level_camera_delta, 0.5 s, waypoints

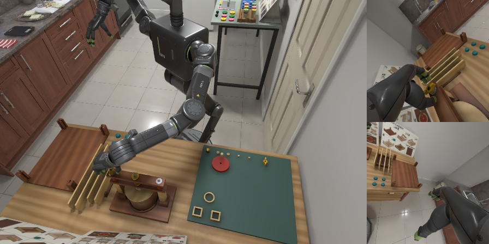R -472 605 1161, 0 100 0, -74 0 -67, 96, tips 15 -12 123, 21 106 124, 4 106 125, -13 107 122, -28 104 102. L -325 796 469, -4 100 0, 94 4 -33, 44, tips 15 -17 125, 24 -76 125, 6 -76 126, -10 -41 64, -21 -39 59. Base. Camera 1042, -3 74 67, 100 4 0

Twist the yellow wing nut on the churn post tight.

R499500500 L495496499500499498500t500500500i500500500m500501500r500501502l500500500 B500500500
